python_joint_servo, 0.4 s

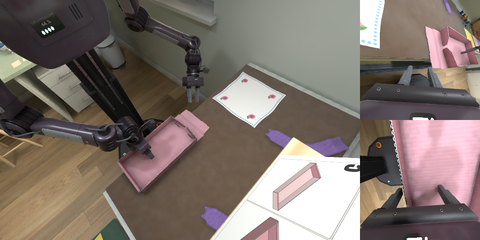R joints -1 15 -40 90 -48 -75 -3, 303 -49 27, -1 0 -100, 100 0 -1, 94. L joints -29 13 33 78 -70 -8 22, 273 305 28, 50 -56 -66, -21 -82 54, 40. Torso joints 871. Base. Camera 701 -61 736, -46 28 -84, 68 72 -14
right.servo_j([-0.014, 0.264, -0.690, 1.562, -0.834, -1.303, -0.049])
right.gripper.move(0.094)
left.servo_j([-0.510, 0.219, 0.574, 1.364, -1.221, -0.134, 0.379])
left.gripper.move(0.040)
torso.move(0.871)
base.move(0.000, 0.000, 0.000)

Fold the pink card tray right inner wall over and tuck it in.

right.servo_j([-0.001, 0.235, -0.667, 1.502, -0.852, -1.296, -0.065])
left.servo_j([-0.439, 0.200, 0.554, 1.207, -1.177, -0.146, 0.465])
